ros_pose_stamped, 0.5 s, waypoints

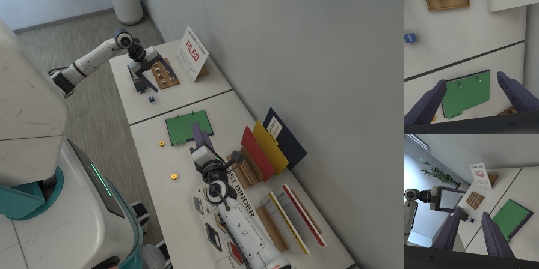R 462 25 296, 43 86 -29, 33 -45 -83, 42. L 550 394 186, 35 -30 -89, 86 -27 43, 102. Base. Camera 233 -268 887, 33 40 -86, 76 -65 -1
right_pose: {position: {x: 0.4616, y: 0.0254, z: 0.2963}, orientation: {x: -0.803, y: -0.022, z: -0.280, w: 0.526}}
right_gripper: {position: 0.0416}
left_pose: {position: {x: 0.5505, y: 0.3941, z: 0.1858}, orientation: {x: 0.795, y: 0.558, z: 0.056, w: 0.230}}
left_gripper: {position: 0.1024}
base: {forward: 0.0000, left: 0.0000, turn_left: 0.000}

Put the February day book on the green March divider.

right_pose: {position: {x: 0.4838, y: -0.1321, z: 0.3264}, orientation: {x: -0.807, y: -0.259, z: -0.324, w: 0.420}}
right_gripper: {position: 0.0370}
left_pose: {position: {x: 0.5505, y: 0.3941, z: 0.1859}, orientation: {x: 0.795, y: 0.558, z: 0.056, w: 0.230}}
